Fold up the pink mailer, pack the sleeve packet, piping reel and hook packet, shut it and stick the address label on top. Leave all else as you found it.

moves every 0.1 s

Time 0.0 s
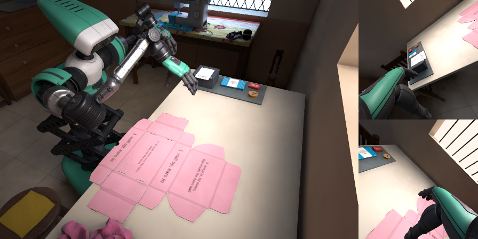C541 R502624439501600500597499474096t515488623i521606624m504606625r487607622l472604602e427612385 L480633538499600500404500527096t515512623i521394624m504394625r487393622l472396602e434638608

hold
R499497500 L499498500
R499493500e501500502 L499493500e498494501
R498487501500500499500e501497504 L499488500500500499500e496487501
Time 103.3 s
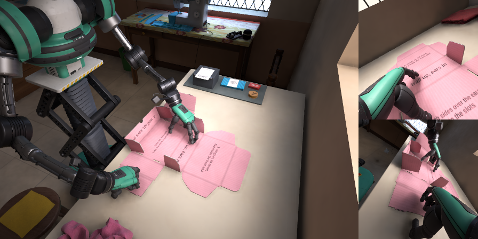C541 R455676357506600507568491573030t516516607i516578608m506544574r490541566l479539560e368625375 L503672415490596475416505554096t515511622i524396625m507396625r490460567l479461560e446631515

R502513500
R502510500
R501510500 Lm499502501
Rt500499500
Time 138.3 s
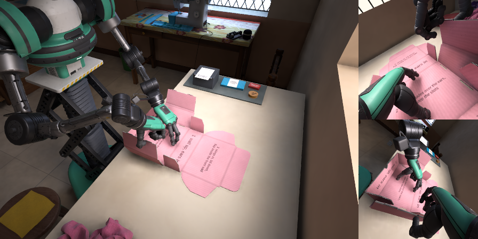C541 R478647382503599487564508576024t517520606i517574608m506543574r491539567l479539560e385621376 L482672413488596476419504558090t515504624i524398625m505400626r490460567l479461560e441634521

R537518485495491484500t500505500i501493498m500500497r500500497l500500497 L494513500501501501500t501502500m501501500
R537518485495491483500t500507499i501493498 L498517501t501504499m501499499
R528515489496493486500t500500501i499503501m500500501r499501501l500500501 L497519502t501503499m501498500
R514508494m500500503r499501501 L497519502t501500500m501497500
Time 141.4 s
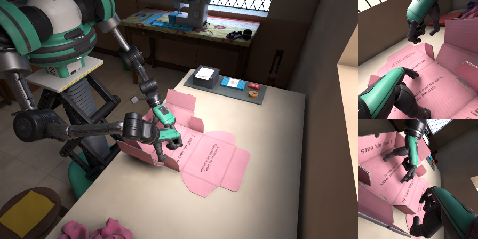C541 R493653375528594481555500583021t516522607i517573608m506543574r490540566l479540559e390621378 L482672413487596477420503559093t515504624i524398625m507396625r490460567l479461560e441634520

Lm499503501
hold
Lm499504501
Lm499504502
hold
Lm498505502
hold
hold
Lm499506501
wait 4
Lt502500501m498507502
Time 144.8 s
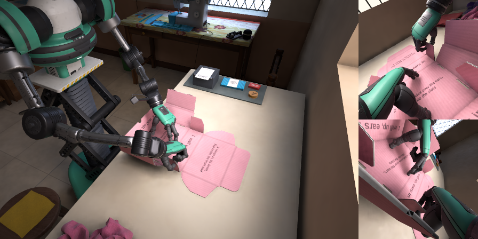C541 R499666373532593482550500587000t517534606i519554608m506544575r490540566l478539559e395621381 L482672413487596477420504559093t515506624i524398625m506397625r490460567l479461560e441634520

Rt501507495i501494495m500500497r500500497l501500497
Rt501509495i501492495m500500497l501500497
Rm500500497r500500497l501500497
Rt501510496i502492497m500500497r500500497l501500498
Rm500500497l500500498
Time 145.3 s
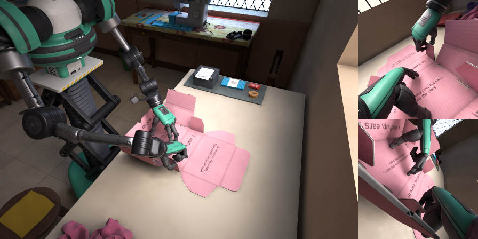C541 R499666373532593482549500587000t518536605i519551606m506544571r491540562l480539555e395621381 L482672413487596477420504559093t515506624i524398625m506397625r490460567l479461560e441634520

Ri502492496m500500497r499500497l500500498
Rt500507496i501495497m500500497l500500498
Ri501494497m500500497r500501497l500501498
Rt501509495i501493496m500500497r500501498
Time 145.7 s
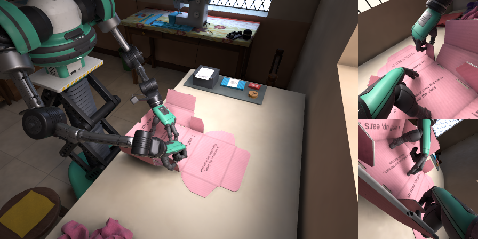C541 R499666373532593482549500587000t518536606i519551606m507545568r490540559l479539553e395621381 L482672413487596477420504560093t515506624i524398625m506397625r490460567l479461560e441634520

Rm500500497r500501498l500501499 Lm499507501
Rm500500497r500501499l500501499
Rt500511495m500500497
R500502499t500512494i497492494r500501499l500501499
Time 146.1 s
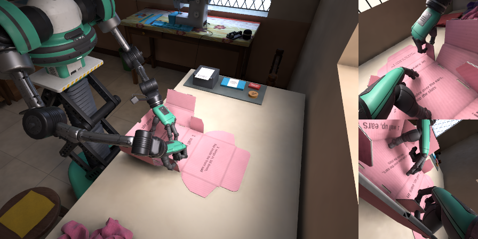C541 R499666373532593482550500587000t519535606i525551607m506545564r490541557l478541551e395620381 L482672413487596477420504559093t516506624i524398625m507398625r490460567l479461560e441634520

Rm500500498r499501499
R500501499r499501499
R495497503499499498500
R489492506497500495500
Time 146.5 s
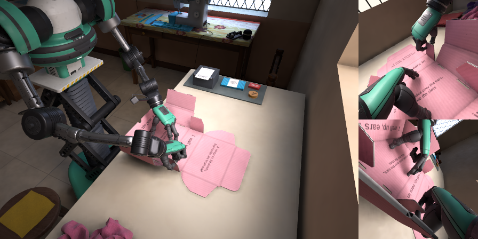C541 R498665374533592481549500587000t518536606i519550607m506546562r490542556l478542551e393621381 L482672413487596477420504559093t516506624i524398625m507398625r490460567l479461560e441634520

R484491508497500494500 Lt501498500m498506501
R482493509497500494500e472513501
R481495509497500494500 Lm497505502
R481497510497500495500
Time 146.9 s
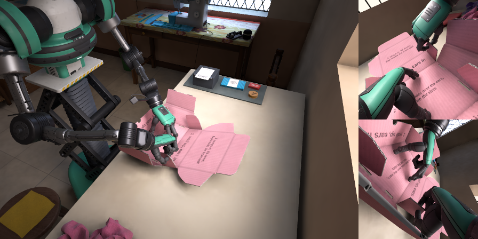C541 R492661377542588476549500587000t517537606i519551607m506545562r490542556l478542551e382626381 L481672413487596477420504560094t515507623i524398625m508399625r490460567l479461560e441634520

R480501510497500495500 Lm496504502
R480504511497500495500
R480507511497500495500
R480510510498500495500
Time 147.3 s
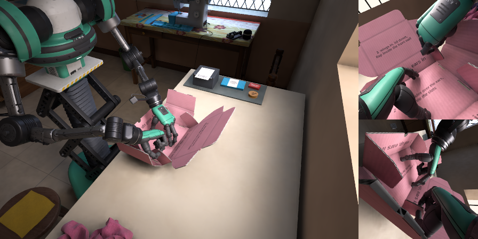C541 R484661381549582472549500587000t516537606i519551607m506545562r490542556l478542551e369629381 L481672413487596477420504560094t515507624i524398625m507398625r490460567l479461560e441634520

R481513509498500495500 Lt503498501m496504501
R484515508497500495500
R491512504t504509495r500501500
Lm495504501
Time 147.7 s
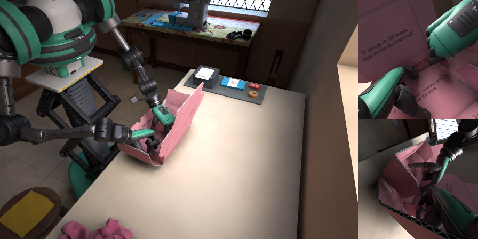C541 R478664385555578469549500587000t516537605i519551607m506545562r490542556l478542551e360631384 L481672413487596477420504560094t515507624i524398625m507399625r490460567l479461560e441634520

Lm495503501
R501504499
R500505499t503511494i502489493 L498517503
R499507501500501500500t504516490i504485489 L498505503501499500500
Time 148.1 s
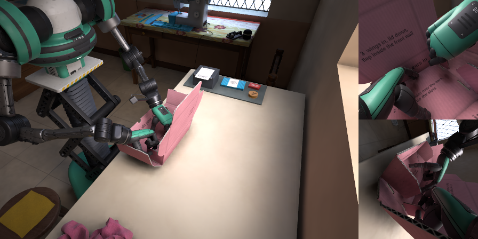C541 R477664385555578469549500587000t517537605i520551607m506545562r490543556l478542551e359631384 L481672413487596477420504560093t515506624i524398625m506398625r490460567l479461560e441634520

R497509502t504517490 L498490503t504498500m496502501
R496511503499502500500t504518490i504484488 L500470505502495497500t502502500i500498500m497501502
R496512503499502500500 L503453506503491493500t498503500i500499500m501499500
R497513502 L503453510504489490500t497507499i500497499m503494499e505497497
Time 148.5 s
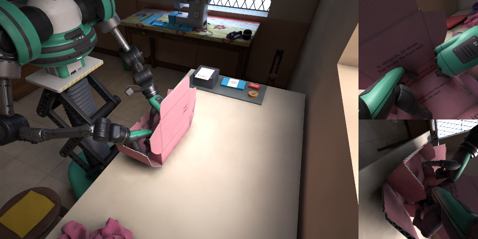C541 R476666387555577467551500586000t518537605i519551607m506545562r490543556l478542551e357632385 L481658416496598479416508554096t517508624i524396625m503399626r490460567l479461560e441634520

R499514500 L503458513504489488500m503495499
R501512499 L503471516502490486500m502496499
R500509500 L502483517500491485500
L500490519499492484500
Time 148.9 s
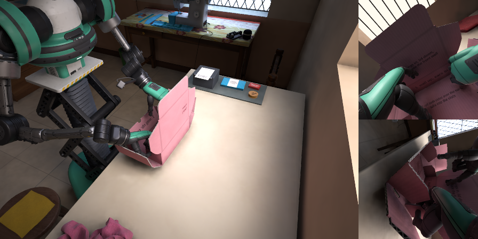C541 R476668387555577467552500586000t518537605i519551607m506546562r490543556l478542551e356632386 L483647423519596481412525541096t515512623i524394624m506394625r490460567l479461560e441634522

L501491519498492483500
L501492520498492484500
L501493519498492484500
L501493519498492484500
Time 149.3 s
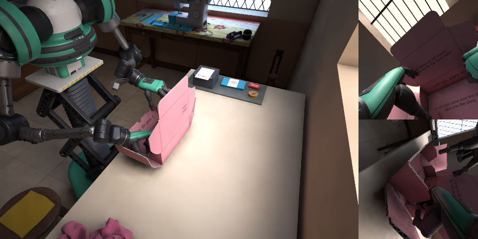C541 R476668387555577467552500586000t518537605i519551607m506546562r490543556l478542551e356632386 L484643432544588482417547529096t515512623i524394624m506394625r490460567l479461560e438635530

L501494518498493485500
L501496511499496490500
L501499503500498496500e502499503
hold
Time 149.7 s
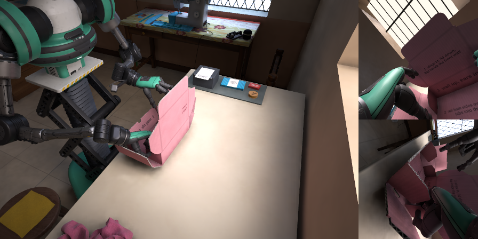C541 R476668387555577467552500586000t518537605i519551607m506546562r490543556l478542551e356632386 L485642436555582483422558524096t515512623i524394624m506394625r490460567l479461560e436635534

hold
hold
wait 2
Lt514493502i501494498m500498500
Lt545464498i501482491m500486498r500500515l500500502
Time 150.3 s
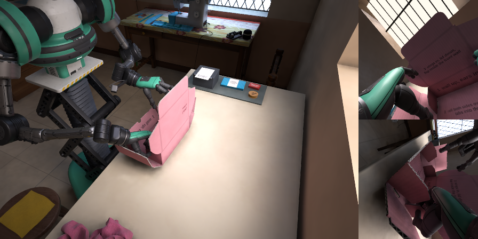C541 R476668387555577467552500586000t518537605i519551607m506546562r490543556l478542551e356632386 L485642436555582483422558524096t524508624i524390623m506392625r490460567l479461560e436635534

Lt559434481i502473484m499473492r497480544l497494527
Lt540413461i502471477m499463482r493431549l488461544
Lt500419455r493400515l478428527
Lt481449469m499486489r496423489l483428499
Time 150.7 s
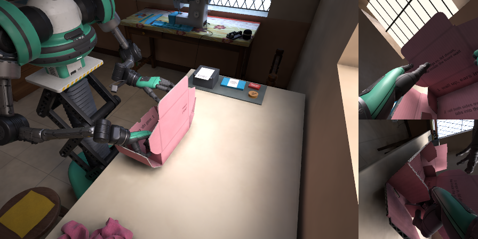C541 R476668387555577467552500586000t518537605i519551607m506546562r490543556l478542551e356632386 L485642436555582483422558524038t573410581i526361603m505353608r483377615l460407604e436635534

Lt483479489m499493494l494464489
Lt493497500i500514510m500503502r500494495l500489492
Lt498510511i497563516m500540520r501517510l501503502
Lt492521519i495593486m501593506r504571514l508537512
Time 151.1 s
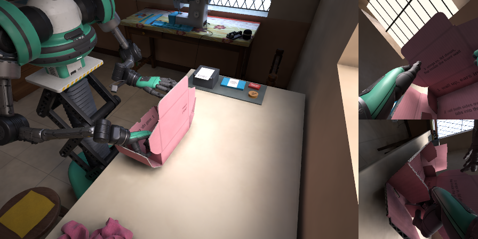C541 R476668387555577467552500586000t518537605i519551607m506546562r490543556l478542551e356632386 L485642436555582483422558524000t560405584i524405620m505377622r483374612l459389595e436635534

Lt480529521i495575453m501599459r507598477l516573492
Lt477521513i498532448m500561439r506574444l517568462
Lt484514506r503529448l516532453
Lt493506502l506505472
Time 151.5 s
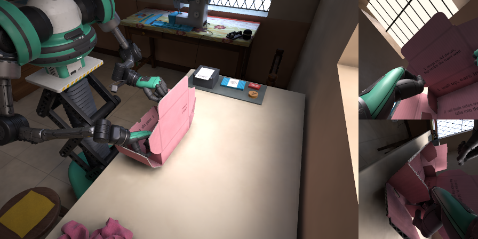C541 R476668387555577467552500586000t518537605i519551607m506546562r490543556l478542551e356632386 L485642436555582483422558524000t536431601i521458565m505460566r490463565l478463561e436635534

Lt498504501i500500497m500500496l499500490
L502501499r500499495l500500496
L507505501499500494500t499502500
L514511502497499488500
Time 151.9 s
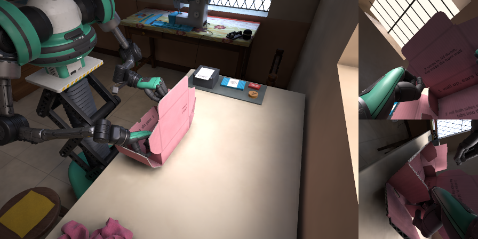C541 R476668387555577467552500586000t518537605i519551607m506546562r490543556l478542551e356632386 L487643436560578482425562523000t535434602i521458563m505460564r490462559l478463555e436635535

L517515502496499485500
L517515502496499484500
L517515503496499484500
L516516502496499485500
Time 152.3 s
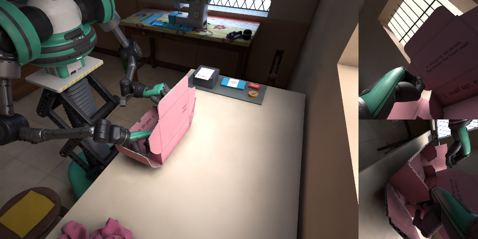C541 R476668387555577467552500586000t518537605i519551607m506546562r490543556l478542551e356632386 L494649437576561479441579517000t535435602i521458563m505460564r490462559l478463555e437634537

L515515501496500487500
L512515500497500490500
L509515499498499494500
L507515498
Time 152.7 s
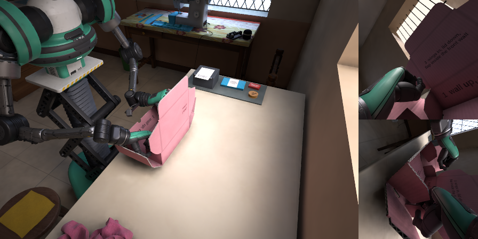C541 R476668387555577467552500586000t518537605i519551607m506546562r490543556l478542551e356632386 L499654437584550478452587512000t535435602i521458563m505460564r490462559l478463555e437634535

L506515498
L505515497
Rt503517490i504483487 L503510498
hold
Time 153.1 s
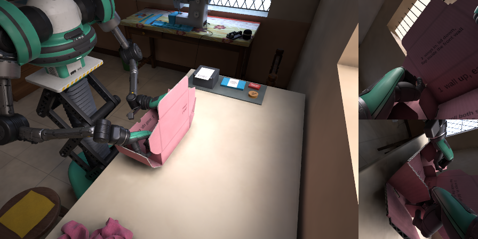C541 R476668387555577467552500586000t518537606i519551607m506546562r490543556l478542551e357632386 L500658437583552477450586513000t535435602i521458563m505460564r490462559l478463555e437635534

L503504499
hold
hold
L507503497
